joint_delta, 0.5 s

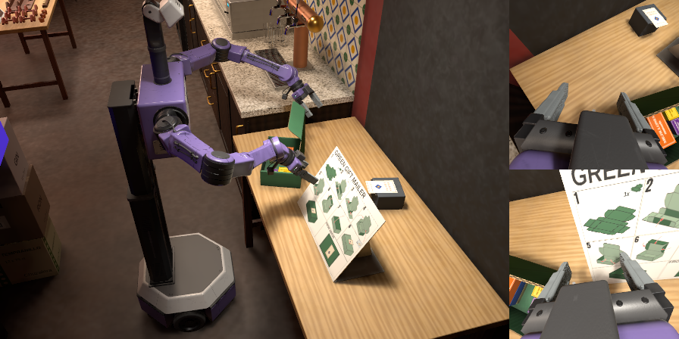R joints 106 65 56 119 -126 -51 85, 571 -249 178, 70 10 -71, 13 -99 0, 93. L joints 92 43 71 72 -54 -36 -19, 710 205 179, 53 -47 -71, -67 -74 -1, 93. Torso joints 808. Base. Camera 188 -1558 1279, 10 77 -62, 99 -15 -3

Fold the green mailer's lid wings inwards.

R489468519565489413607501 L583553407661389568632501 T497
